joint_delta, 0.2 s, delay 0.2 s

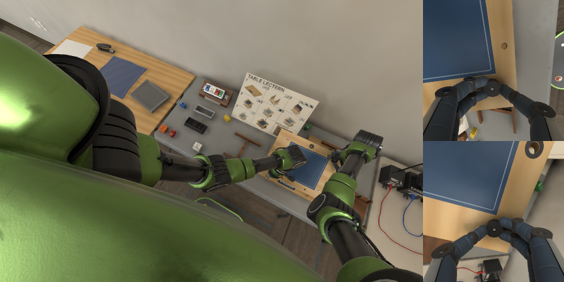R joints 12 26 62 -18 -101 -33, 624 -361 946, 35 0 -94, 87 37 33, 16, tips 0 -17 144, 12 17 145, -12 14 145. L joints -44 23 57 7 -98 33, 462 -121 887, 35 -1 -94, -91 22 -34, 15, tips 0 17 143, 12 -16 145, -12 -14 145. Torso joints 810. Base. Camera 86 28 1792, 36 21 -91, 50 -87 0

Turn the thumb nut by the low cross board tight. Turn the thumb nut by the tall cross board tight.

R572525454861461993485t500533481i500471487m500476488 L424539407154468037486t500466480i500527487m500526487 B500500500
